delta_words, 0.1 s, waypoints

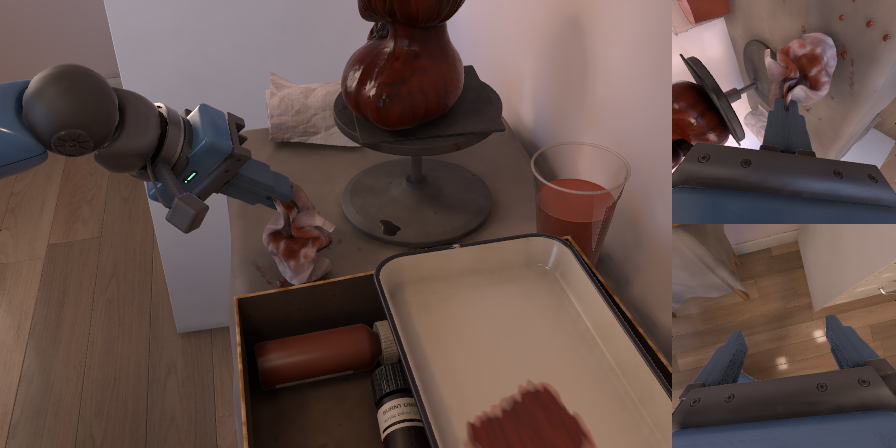R -329 394 92, 49 87 -4, 8 -10 -99, 94. L -83 452 684, 67 64 38, -72 69 9, 3. Camera 540, -3 59 81, 100 5 0

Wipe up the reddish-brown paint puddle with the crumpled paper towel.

R right 0 L right 14 up 4 away 2 tipaway 15 cw 20 tipleft 6 open 3
